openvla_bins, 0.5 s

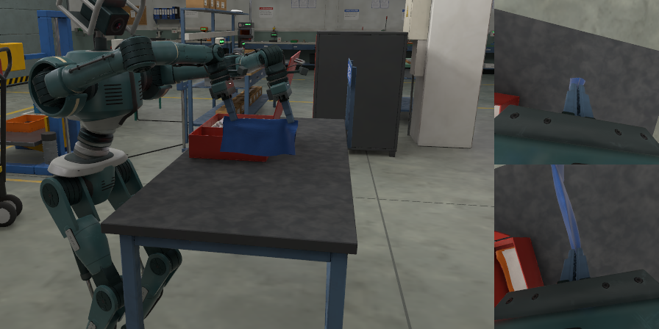R -45 -156 1573, 31 93 20, -19 26 -95, 2. L 140 -147 1544, 31 93 20, -19 27 -94, 2. Base. Camera 503, 1 -96 -28

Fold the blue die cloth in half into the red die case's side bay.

78 117 136 134 121 153 0 78 117 135 133 121 153 0 128 128 128
